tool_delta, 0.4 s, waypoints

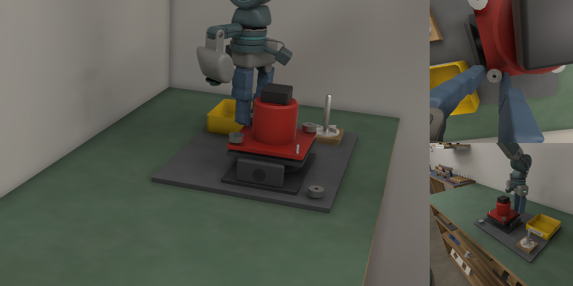R 73 400 1179, 0 100 0, -70 0 -71, 34. Camera 488, 1 36 93, 100 -4 0

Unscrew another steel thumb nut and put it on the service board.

R492489500500500598500
